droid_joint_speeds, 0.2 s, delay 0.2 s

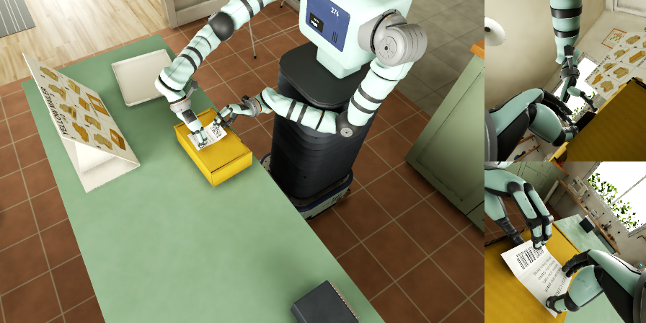R joints 70 15 -44 43 111 -86 -41, 572 2 907, 0 0 -100, -5 100 0, 48, tips 13 9 104, 18 70 105, 4 68 105. L joints 16 2 -49 93 77 69 -114, 487 0 916, 86 8 -50, -50 -5 -87, 21, tips 13 -22 103, 18 -56 105, 4 -56 105. Torso joints 287. Base. Camera 802 668 1775, -29 -48 -83, -85 53 -1

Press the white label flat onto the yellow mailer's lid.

[0.00, 0.00, 0.00, 0.00, 0.00, 0.00, 0.00, 0.38, 0.000, 0.000, 0.000, 0.000, 0.000, 0.000, 0.000, 0.000, 0.000, -0.02, -0.01, -0.01, 0.03, -0.01, 0.00, -0.02, 0.64, 0.000, 0.000, 0.000, 0.000, 0.000, 0.000, 0.000, 0.000, 0.000, -0.001, 0.000, 0.000, 0.00]
